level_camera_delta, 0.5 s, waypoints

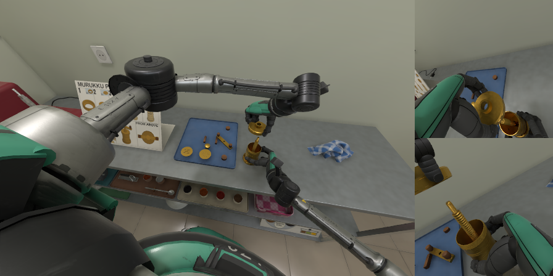R 188 518 348, -59 49 64, 74 0 68, 50, tips 15 13 124, 24 76 125, 6 78 125, -10 43 56, -22 42 51. L 176 364 367, 1 100 -1, 45 -1 -89, 61, tips 15 -8 124, 24 -85 126, 7 -83 125, -10 -43 55, -22 -42 51. Base. Head 23 46. Camera 560, -2 76 65, 100 3 0

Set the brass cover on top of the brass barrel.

R500500500500500500485t504538490i499480496m500481494r500500500l501499501 L510516478500489501485t500485499i500507500m500509498r500500500l500500500 B500500500
